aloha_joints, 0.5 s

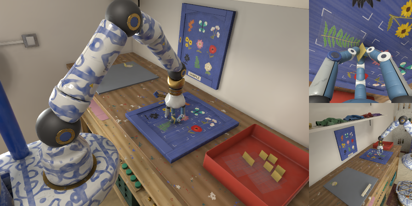R joints -2 34 4 103 -3 39 8, 540 52 35, 7 2 -100, 100 0 7, 2, tips 0 -10 147, 6 5 147, -8 5 147. Torso joints 494. Base. Camera 10 -493 593, 51 68 -53, 81 -59 3
[-0.042, 0.597, 0.078, 1.803, -0.056, 0.674, 0.142, 0.01, 0.000, -0.010, 0.147, 0.006, 0.005, 0.147, -0.008, 0.005, 0.147, 0.494, 0.000, 0.000, 0.000]

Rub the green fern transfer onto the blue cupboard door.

[-0.170, 0.445, -0.049, 2.167, -0.141, 0.116, 0.259, 0.15, 0.000, 0.013, 0.133, -0.018, -0.010, 0.126, 0.020, -0.011, 0.125, 0.494, 0.000, 0.000, 0.000]
